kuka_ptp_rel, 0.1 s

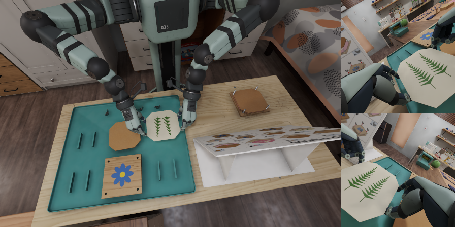R joints 115 60 50 118 34 21 -28, 510 -221 63, 4 34 -94, 99 -12 -1, 31, tips 12 10 105, 13 70 106, 5 37 62, -9 34 55. L joints 106 8 63 96 41 22 -4, 526 -79 62, -4 -34 -94, -99 11 0, 30, tips 12 -10 105, 13 -68 105, 5 -36 62, -9 -34 55. Torso joints 658. Base. Camera 806 -166 619, -51 9 -85, 24 97 -4

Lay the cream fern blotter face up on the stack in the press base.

R: PTP_REL {A1 -0.39, A2 -2.70, A3 0.46, A4 0.65, A5 0.57, A6 1.56, A7 3.03}
R: GRIP(30.5)
L: PTP_REL {A1 0.58, A2 2.65, A3 -0.85, A4 2.40, A5 -0.96, A6 0.38, A7 -0.84}
L: GRIP(28.8)
